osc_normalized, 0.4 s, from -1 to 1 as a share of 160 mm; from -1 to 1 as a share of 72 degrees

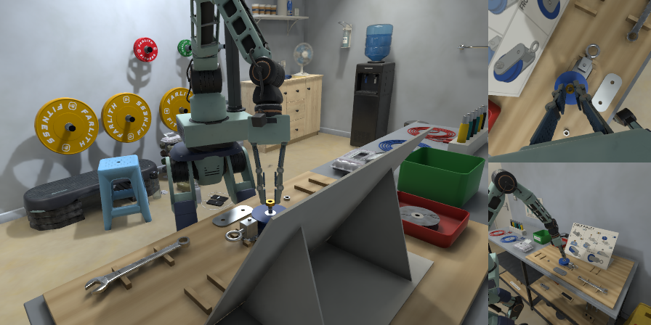R 556 18 95, 30 -12 -95, -37 -93 0, 20. Base. Camera 1168 -242 424, -89 29 -35, 32 95 -4

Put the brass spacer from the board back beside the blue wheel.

[0.001, 0.000, -0.090, 0.000, 0.000, 0.000, 1.00, 0.000, 0.000, 0.000]
